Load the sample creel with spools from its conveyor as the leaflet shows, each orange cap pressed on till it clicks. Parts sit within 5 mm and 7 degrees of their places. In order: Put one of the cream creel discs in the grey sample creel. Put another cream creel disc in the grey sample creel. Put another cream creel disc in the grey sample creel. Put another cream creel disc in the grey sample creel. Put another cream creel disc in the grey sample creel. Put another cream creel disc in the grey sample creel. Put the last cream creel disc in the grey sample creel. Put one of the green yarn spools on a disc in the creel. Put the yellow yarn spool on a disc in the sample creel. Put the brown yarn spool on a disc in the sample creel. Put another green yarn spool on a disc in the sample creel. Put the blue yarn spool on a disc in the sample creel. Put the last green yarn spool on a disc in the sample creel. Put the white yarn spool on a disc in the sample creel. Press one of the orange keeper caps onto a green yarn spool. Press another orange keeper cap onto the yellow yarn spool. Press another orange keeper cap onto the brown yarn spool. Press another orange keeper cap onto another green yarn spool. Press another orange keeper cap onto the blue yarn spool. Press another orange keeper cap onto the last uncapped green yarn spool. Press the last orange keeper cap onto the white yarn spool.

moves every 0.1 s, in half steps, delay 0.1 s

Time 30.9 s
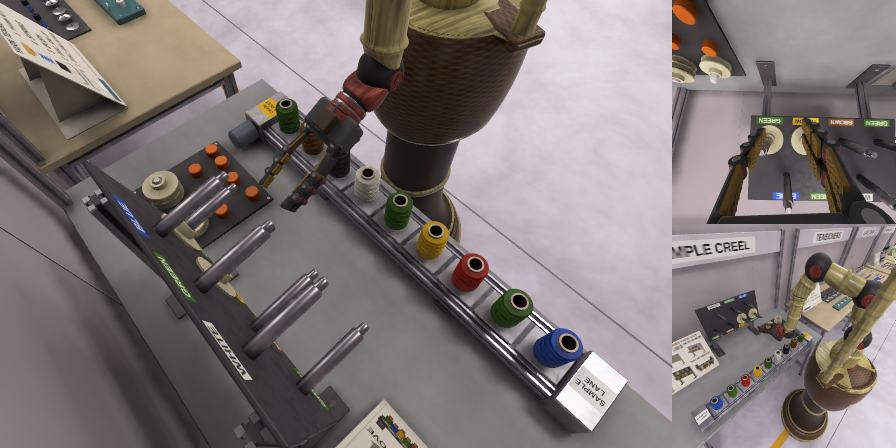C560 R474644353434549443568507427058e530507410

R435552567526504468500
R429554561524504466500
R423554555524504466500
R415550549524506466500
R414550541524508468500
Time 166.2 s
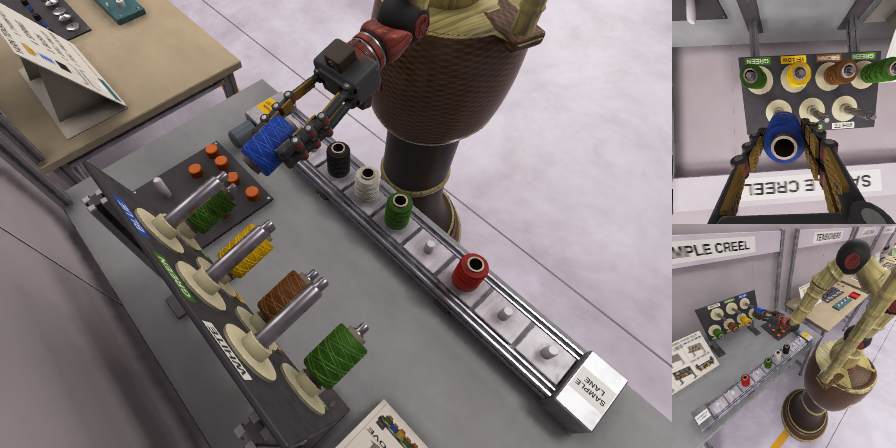C560 R479604348428523434567499426054e547492431

hold
hold
hold
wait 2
R502498502
R502498500
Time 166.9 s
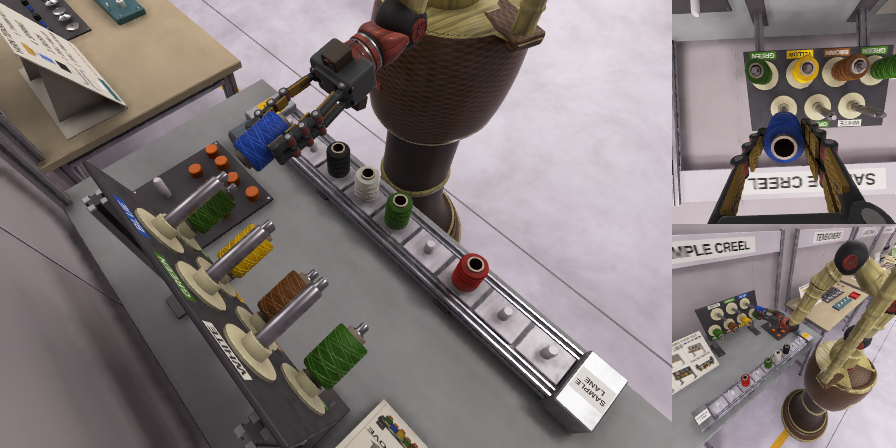C560 R478604349426521436566500425054e547493430

Re486496466
hold
hold
hold
R486500494
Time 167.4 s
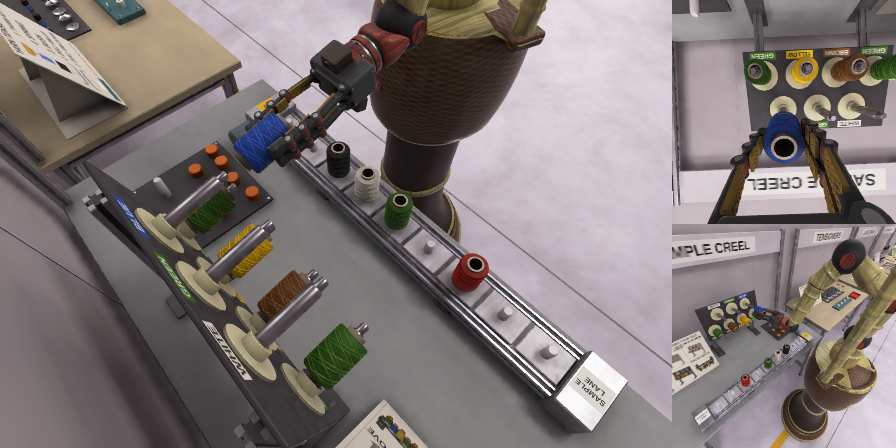C560 R478604348426521436566500425054e546492428

R472502482
R466504474
R470504476
R476502482
R476500484
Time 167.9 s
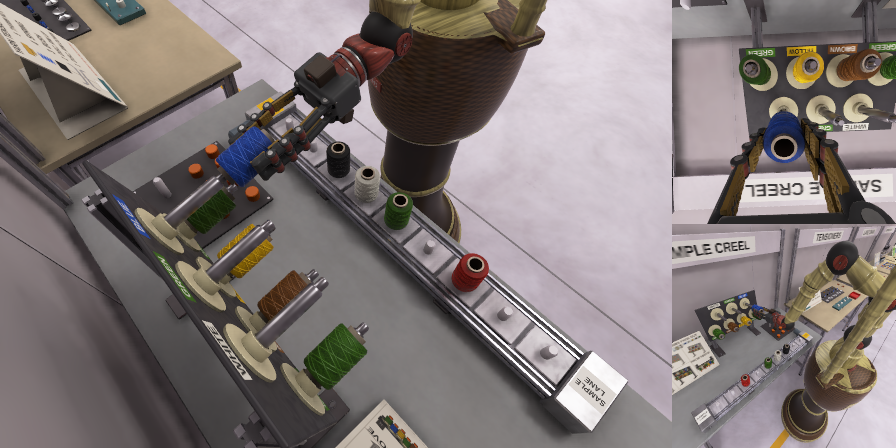C560 R471606343426521436566500425054e542495425

R474502480
R468504474
R458510464
R448510457
R446512457
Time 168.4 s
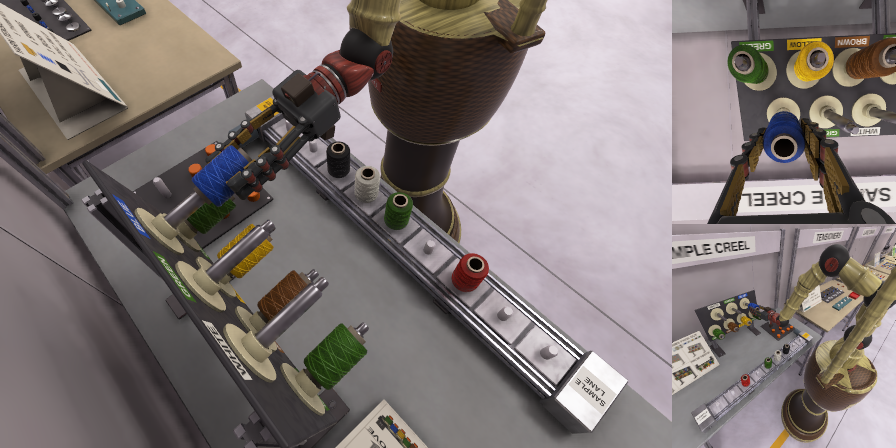C560 R462608335426520436566500425054e537499420

R452508464
R468504476
R482500486500500500516
R494498498
R498494500
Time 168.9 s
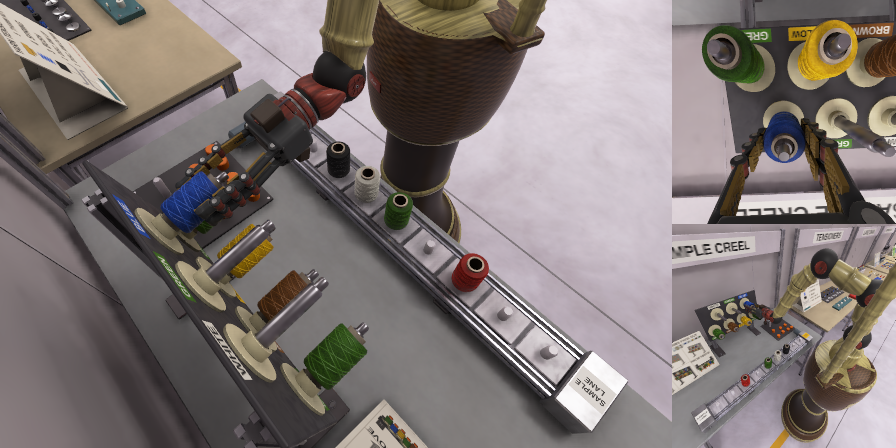C560 R453611327426521436566500425054e531504415

hold
hold
hold
Re492502484
hold
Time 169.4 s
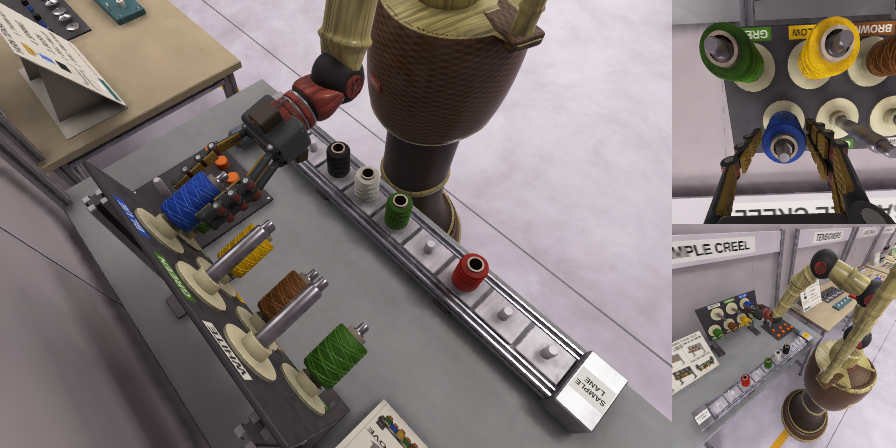C560 R452611327426521436566500425071e531504415

hold
R502498504
hold
hold
hold
R524490522
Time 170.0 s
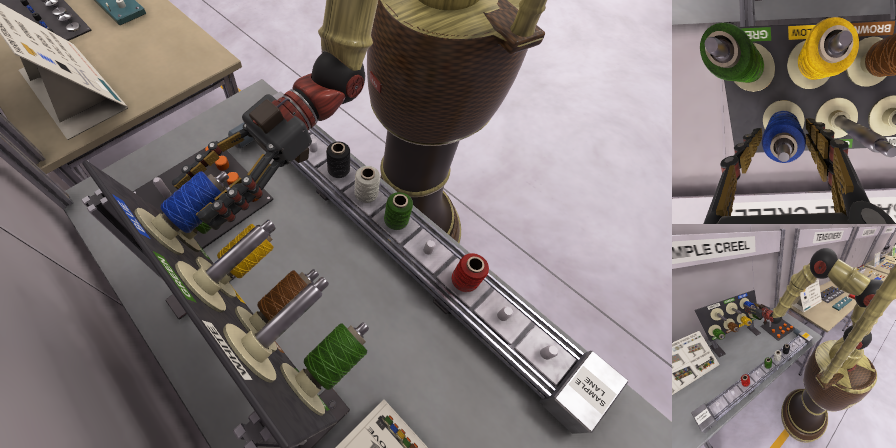C560 R452611327426521436566500425071e531504414

R548484543
R571476563
R579474571500500500506
R577488563506496490500
R570506547512492478500
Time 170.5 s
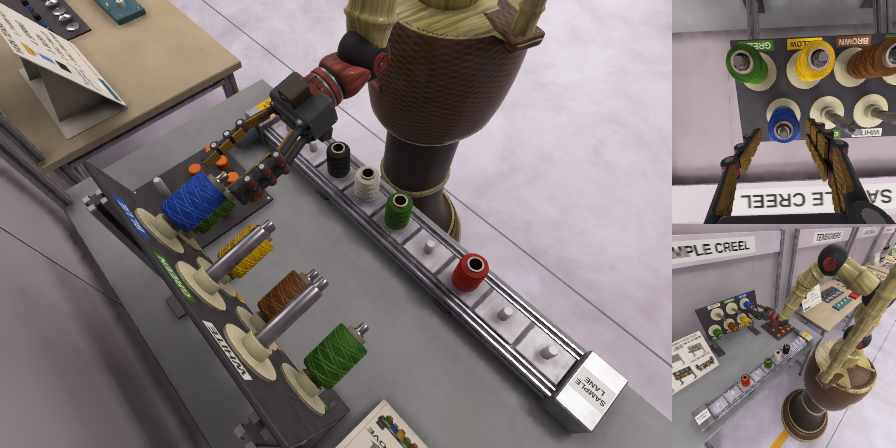C560 R465607337427521435566500425071e538498421

R566522533514490470500
R566532527516488466500
R566538523518488466500
R566538523518490466500
R566542523520490466500
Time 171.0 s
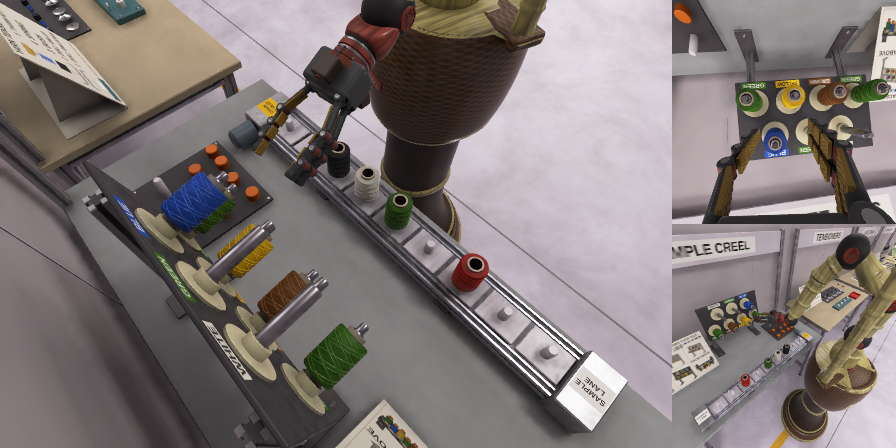C560 R482613346440545434571493430077e545488431

R566540521520490466500
R564540521520492466500
R564542521522494466500
R564544521524494466500e496494490
R564546519524494468500
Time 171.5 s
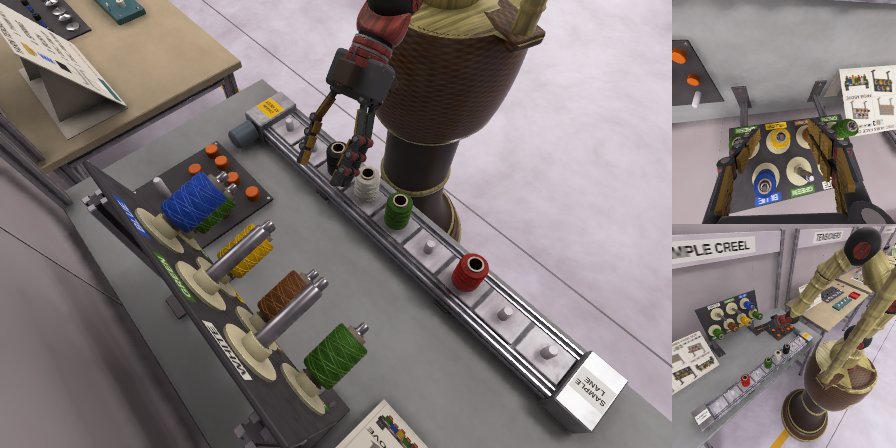C560 R498625351461570441573484433077e548483435

R564546519526498470500
R566550521530500472500
R568548521532500474500
R568550521532502476500e502520458
R568550521534502478500e505526452
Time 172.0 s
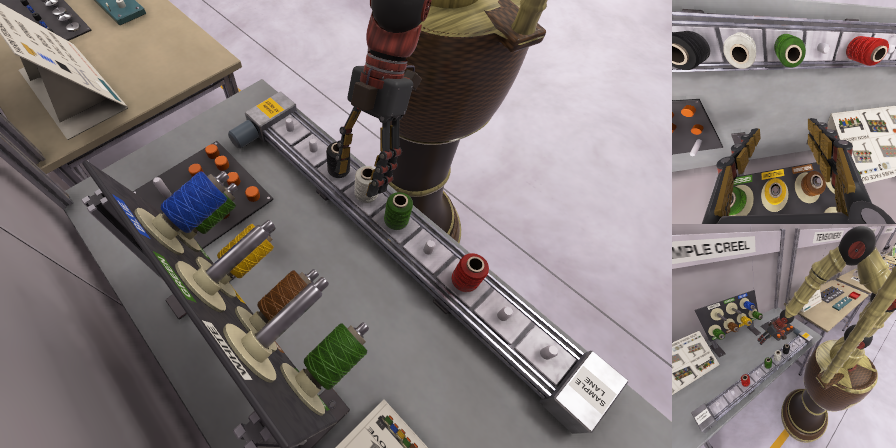C560 R514638355482590460570483430077e548484429

R570552521534502480500e505532442
R566550519534502482500e503534434
R562552519534502484500e501542428
R552546517530502488500
R538534512522502492500
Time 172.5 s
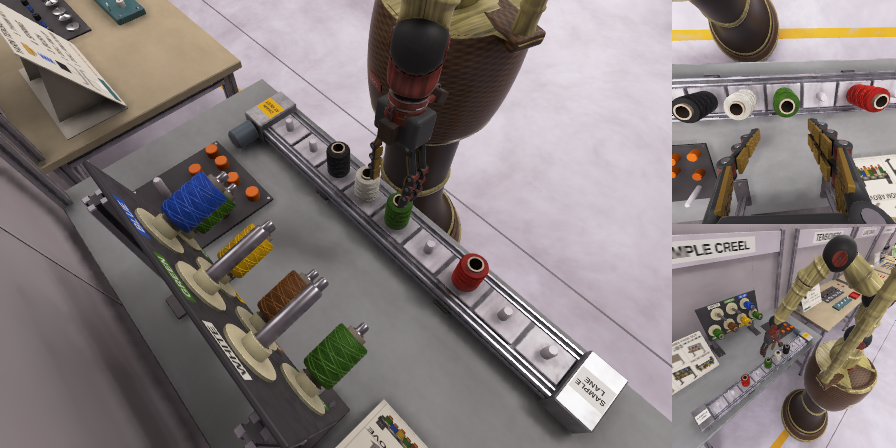C560 R530652360496599489566494425077e549491416

R520516510512500494500
R508504506504500496500
hold
hold
hold
